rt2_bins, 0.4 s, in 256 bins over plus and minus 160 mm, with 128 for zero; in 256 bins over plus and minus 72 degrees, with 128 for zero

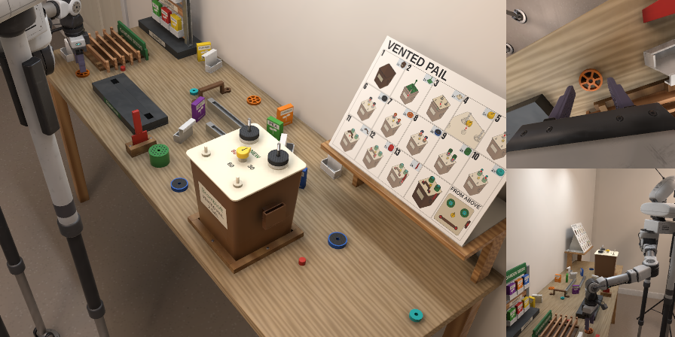R 733 372 42, 0 0 -100, 58 82 0, 60. Base. Camera -542 -1043 1117, 66 37 -65, 49 -87 1

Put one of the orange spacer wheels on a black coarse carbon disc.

0 128 128 108 128 128 128 115 128 128 128
